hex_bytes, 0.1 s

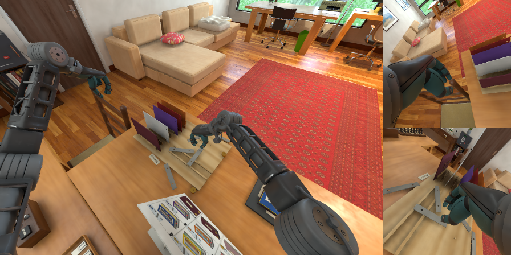R 34 576 401, -5 100 -8, -83 1 55, 21, tips 15 29 124, 24 65 126, 6 65 125, -10 41 66. L -397 388 550, -1 100 -6, -34 -6 -94, 20, tips 15 -29 124, 24 -64 125, 6 -65 125, -10 -40 66. Base. Camera 667, 0 75 66, 100 0 0

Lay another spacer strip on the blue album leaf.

82C80182D800800800C6E800800800800800800800800800800800800800800800800800800CAF800800800800800800800800800800800800800800800
